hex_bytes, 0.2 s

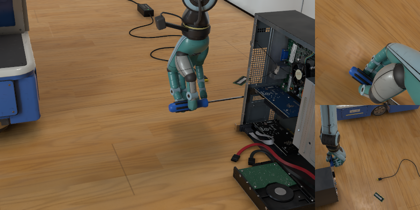R 86 486 914, 21 85 -49, -34 53 77, 18, tips 18 38 148, 25 75 149, 5 74 149, -15 71 144, -33 70 130. Camera 573, 1 47 88, 100 -3 0

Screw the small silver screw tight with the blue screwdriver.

8007FB7FB9B982D7E6F8080280F7FC800800800800800800800800800800800800
